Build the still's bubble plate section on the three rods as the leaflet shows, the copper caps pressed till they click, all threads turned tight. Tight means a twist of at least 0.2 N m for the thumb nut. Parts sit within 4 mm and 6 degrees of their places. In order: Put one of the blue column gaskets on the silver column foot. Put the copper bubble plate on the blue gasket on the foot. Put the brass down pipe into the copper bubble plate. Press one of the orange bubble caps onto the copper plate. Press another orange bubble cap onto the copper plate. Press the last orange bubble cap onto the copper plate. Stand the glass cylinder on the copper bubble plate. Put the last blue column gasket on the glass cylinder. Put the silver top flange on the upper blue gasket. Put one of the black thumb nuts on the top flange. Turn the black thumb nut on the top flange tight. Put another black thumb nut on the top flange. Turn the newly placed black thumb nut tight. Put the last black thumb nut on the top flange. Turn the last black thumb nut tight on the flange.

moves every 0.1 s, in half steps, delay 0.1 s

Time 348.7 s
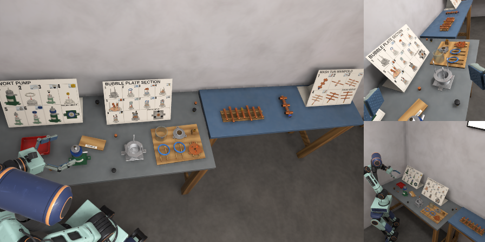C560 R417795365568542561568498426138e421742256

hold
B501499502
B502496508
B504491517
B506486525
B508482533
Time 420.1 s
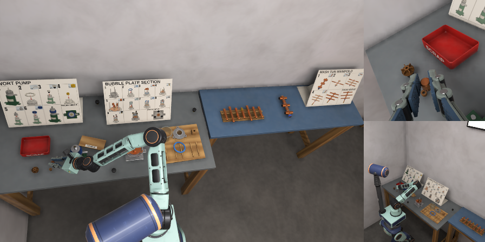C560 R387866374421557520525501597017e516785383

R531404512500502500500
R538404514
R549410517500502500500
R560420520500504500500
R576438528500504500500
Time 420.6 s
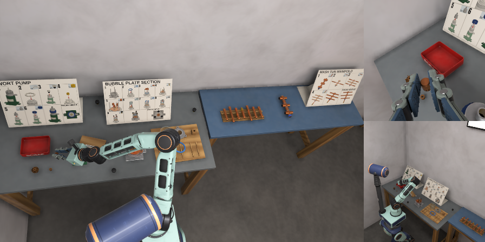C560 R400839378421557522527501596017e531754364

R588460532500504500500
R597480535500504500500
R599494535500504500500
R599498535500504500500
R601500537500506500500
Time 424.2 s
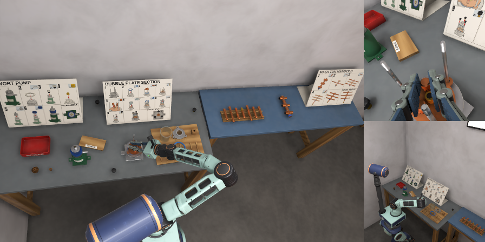C560 R489874409425557533541500591017e597781342

R500508500
R500512500
hold
hold
R500506500
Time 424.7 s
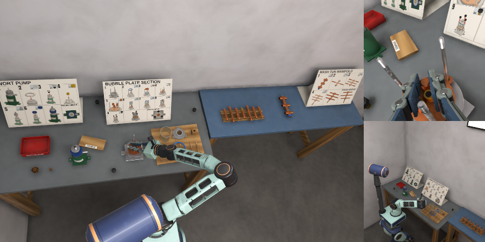C560 R489875409425557533540500591017e598783342

R500504500
R500500500
R500496500
R500494500
hold
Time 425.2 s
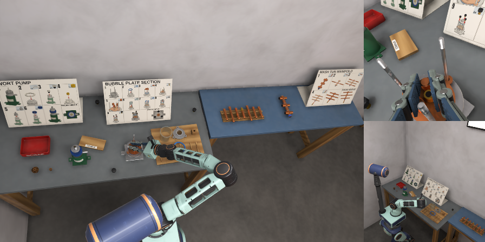C560 R489875409425558533541501591017e597782342

hold
hold
R499498499500500500510
R499500499500500500506
R500500500
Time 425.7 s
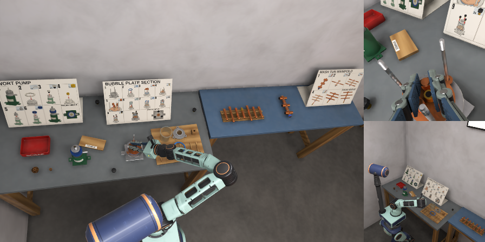C560 R489874409425558533541501591019e597781342

hold
hold
hold
R519484491
R540468481
R552460476
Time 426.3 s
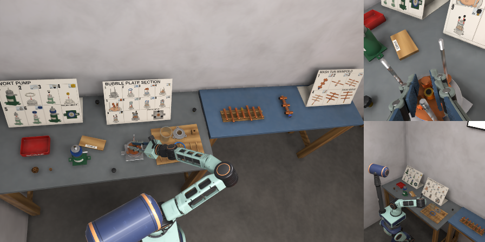C560 R492872408425558533541501591023e597779340

R552460476
R550462477
R551462482501502501540
R555470497500510500540
R555482520497520497540
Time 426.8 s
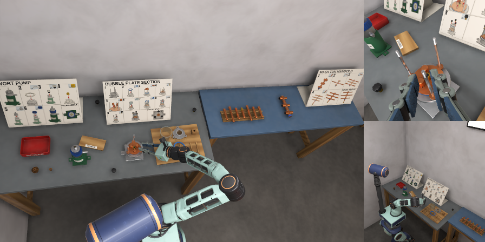C560 R507861402426558535543500590025e598767323

R548500542496528496540
R544512558496534496540
R541516563497536497540
R539516565496536496533
R539516562496536496500
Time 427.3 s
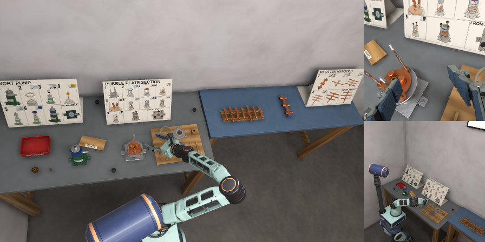C560 R519862416440561552567501575089e597764319

R539516562496538496500
R539516562496538496500
R539514562497536494500
R534512553497532494500e489504535
R527510540497526497500e485500531
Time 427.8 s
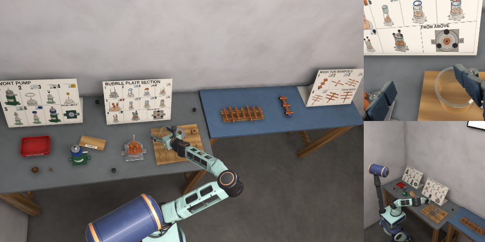C560 R530866433463565566588501548101e597768327

R513506523499514499500e492502518
Re500502506
hold
hold
hold
R520498501500500497500
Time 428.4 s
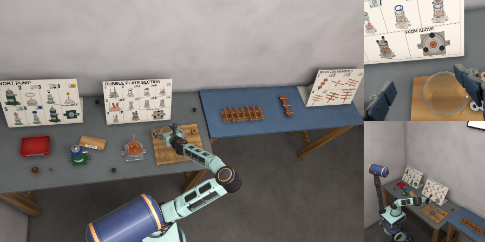C560 R532867437470566568592501540101e595768332

R537498501
R537500501
R528500501
hold
R506500500
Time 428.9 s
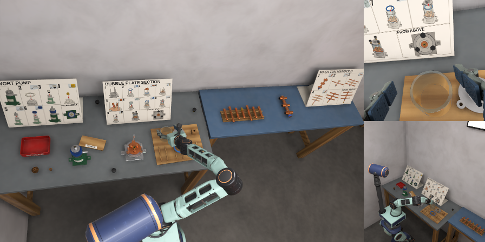C560 R540867437470567568592500540101e595766329

hold
hold
hold
R500518500497500500493
R500536500
R499540501
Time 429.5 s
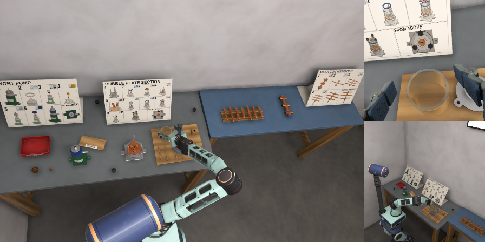C560 R540869437471568568592500540099e595767329

R499538499
R499536499
R500532500
R500520500
hold
